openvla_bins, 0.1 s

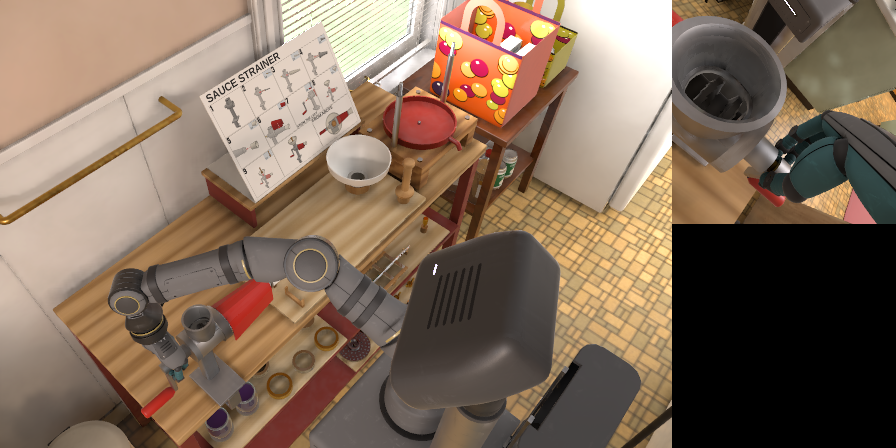R -322 270 1123, -28 45 85, 67 73 -16, 16, tips 15 24 104, 20 50 105, 3 56 106. Base. Camera 1220, 1 -63 -78

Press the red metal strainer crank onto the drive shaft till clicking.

128 128 128 128 128 128 56 128 127 128 128 129 128 128 129 128 128 128 128
